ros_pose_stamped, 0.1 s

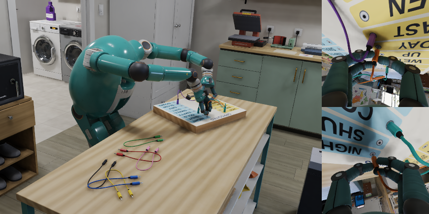R 648 24 73, 41 27 -87, -17 96 21, 1, tips 0 -12 130, 12 10 132, -12 2 128. L 569 202 71, 29 -49 -82, 67 72 -19, 3, tips 0 13 129, 12 -10 132, -12 -4 129. Base. Camera 1202 -1532 705, -45 82 -35, 87 50 6
right_pose: {position: {x: 0.6482, y: 0.0244, z: 0.0727}, orientation: {x: -0.059, y: 0.966, z: 0.124, w: 0.221}}
right_gripper: {position: 0.0013}
right_thumb: {thumb_x: 0.0000, thumb_y: -0.0120, thumb_z: 0.1296}
right_index: {index_x: 0.0115, index_y: 0.0103, index_z: 0.1322}
right_middle: {middle_x: -0.0115, middle_y: 0.0024, middle_z: 0.1282}
left_pose: {position: {x: 0.5692, y: 0.2020, z: 0.0713}, orientation: {x: 0.324, y: 0.898, z: -0.188, w: 0.231}}
left_gripper: {position: 0.0026}
left_thumb: {thumb_x: 0.0000, thumb_y: 0.0129, thumb_z: 0.1293}
left_index: {index_x: 0.0115, index_y: -0.0095, index_z: 0.1315}
left_middle: {middle_x: -0.0115, middle_y: -0.0042, middle_z: 0.1288}
base: {forward: 0.0000, left: 0.0000, turn_left: 0.000}

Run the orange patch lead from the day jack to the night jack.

right_pose: {position: {x: 0.6483, y: 0.0243, z: 0.0729}, orientation: {x: -0.059, y: 0.966, z: 0.124, w: 0.221}}
right_gripper: {position: 0.0000}
right_thumb: {thumb_x: 0.0000, thumb_y: -0.0005, thumb_z: 0.1226}
right_index: {index_x: 0.0115, index_y: -0.0027, index_z: 0.1248}
right_middle: {middle_x: -0.0115, middle_y: -0.0016, middle_z: 0.1257}
left_pose: {position: {x: 0.5690, y: 0.2019, z: 0.0710}, orientation: {x: 0.324, y: 0.898, z: -0.188, w: 0.231}}
left_gripper: {position: 0.0000}
left_thumb: {thumb_x: 0.0000, thumb_y: 0.0014, thumb_z: 0.1228}
left_index: {index_x: 0.0115, index_y: 0.0015, index_z: 0.1255}
left_middle: {middle_x: -0.0115, middle_y: 0.0018, middle_z: 0.1258}
base: {forward: -0.0001, left: 0.0000, turn_left: 0.000}
